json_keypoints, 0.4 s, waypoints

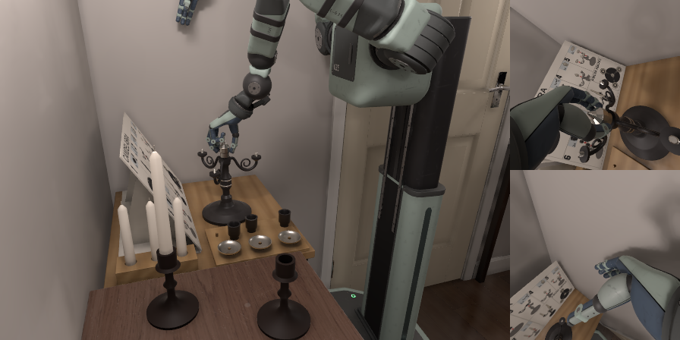R 517 -206 539, 32 33 -89, 20 -94 -28, 81, tips 13 -10 103, 18 89 104, 3 90 105, -11 90 102. L 433 -43 200, 0 -1 -100, -88 47 0, 27, tips 13 -19 105, 20 -58 106, 5 -60 105, -8 -34 53. Base. Camera 515 884 515, -16 -91 -38, -98 18 -1
{"right": {"points": [479.3, -245.9, 645.2, 507.3, -158.5, 552.9, 527.2, -252.9, 524.4], "thumb": [12.5, -10.4, 103.3], "index": [17.8, 89.0, 104.3], "middle": [3.3, 89.6, 105.3], "ring": [-10.6, 89.9, 102.2]}, "left": {"points": [432.9, -42.2, 319.5, 411.7, -32.0, 199.5, 453.8, -54.1, 199.6], "thumb": [13.1, -19.0, 104.5], "index": [20.3, -58.1, 105.7], "middle": [4.9, -60.0, 105.4], "ring": [-8.3, -34.0, 53.3]}, "base": [0.0, 0.0, 0.000]}

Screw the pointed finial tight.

{"right": {"points": [478.9, -247.5, 645.1, 506.9, -160.0, 553.0, 526.8, -254.4, 524.4]}, "left": {"points": [433.1, -45.1, 320.7, 418.8, -40.8, 200.7, 447.0, -48.8, 200.6], "thumb": [13.7, -27.2, 102.8], "index": [19.6, -51.6, 104.5], "middle": [5.0, -54.8, 103.9], "ring": [-8.0, -34.2, 54.5]}}
